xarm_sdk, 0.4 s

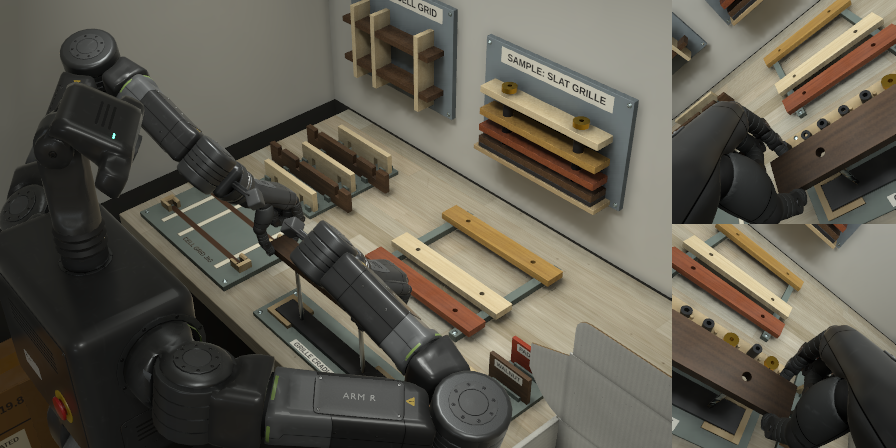R 381 -119 1011, 0 5 -100, 100 1 0, 22, tips 15 22 124, 15 71 125, 7 45 63, -10 42 56, -22 41 51. L 378 128 1011, 0 -5 -100, -100 -1 0, 21, tips 15 -22 124, 15 -72 126, 6 -45 63, -10 -43 56, -22 -42 51. Base. Camera -303 -999 2040, 46 65 -61, 79 -61 -6
right.set_servo_cartesian([381.3, -119.2, 1011.3, 179.9, -2.8, 90.4])
right.set_gripper_position(191)
right.move_thumb(15.1, 21.6, 124.3)
right.move_index(14.8, 71.3, 125.4)
right.move_middle(6.5, 45.1, 62.7)
right.move_ring(-10.0, 42.2, 56.2)
right.move_little(-21.7, 41.4, 51.1)
left.set_servo_cartesian([378.5, 128.2, 1011.0, -179.9, -3.0, -89.6])
left.set_gripper_position(188)
left.move_thumb(15.5, -22.1, 124.2)
left.move_index(15.2, -71.9, 125.5)
left.move_middle(6.3, -44.6, 62.8)
left.move_ring(-10.0, -43.0, 55.8)
left.move_little(-21.9, -42.0, 50.6)
base.move(0.0, 0.0, 0.0)

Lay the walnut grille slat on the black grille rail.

right.set_servo_cartesian([381.0, -119.0, 1002.2, 180.1, -2.7, 90.4])
right.set_gripper_position(59)
right.move_thumb(16.4, 36.3, 121.4)
right.move_index(16.5, 56.8, 122.4)
right.move_middle(6.5, 45.2, 62.6)
right.move_ring(-10.5, 41.7, 56.7)
right.move_little(-21.3, 41.4, 51.1)
left.set_servo_cartesian([377.7, 128.5, 1001.0, -180.0, -3.0, -89.6])
left.set_gripper_position(50)
left.move_thumb(16.2, -35.4, 121.7)
left.move_index(16.3, -58.7, 122.9)
left.move_middle(6.3, -44.7, 62.7)
left.move_ring(-10.1, -43.3, 55.7)
left.move_little(-21.5, -42.0, 50.5)
